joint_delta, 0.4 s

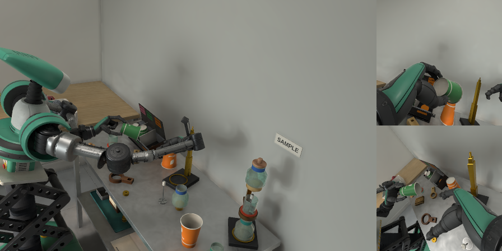R joints 92 51 -63 45 129 -106 -6, 543 -328 988, -64 60 -49, 76 60 -27, 96, tips 15 -12 123, 24 105 124, 7 106 126, -10 40 66, -21 39 60. L joints 70 25 -94 130 -46 -94 133, 459 -73 981, 78 -58 -22, -57 -53 -63, 48, tips 15 -13 124, 24 -76 126, 7 -76 125, -10 -41 63, -21 -39 57. Torso joints 174. Base. Camera -205 -1459 1795, 55 70 -45, 81 -57 10

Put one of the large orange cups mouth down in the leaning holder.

R518608493546402529387500t500500500i500500500m500500500r500500500l500500500 L514522618531727450379496t500498500i500501499m500501500r500500500l500500500 B500500500
